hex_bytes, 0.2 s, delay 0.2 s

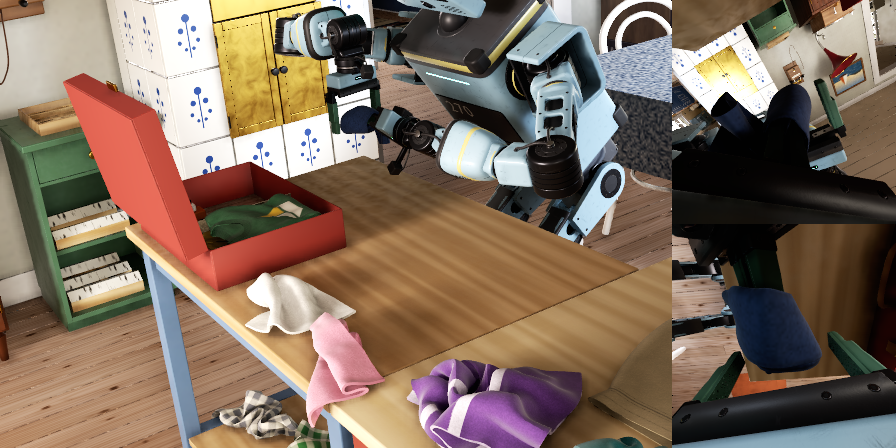R -26 634 2163, 0 100 0, -78 0 -63, 110. L -1 623 2137, -63 -6 78, -57 -65 -51, 4. Base. Camera 791, -4 38 93, 99 11 0

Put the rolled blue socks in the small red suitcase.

80C80B7FE800800800000800800800800800800FFD800800800
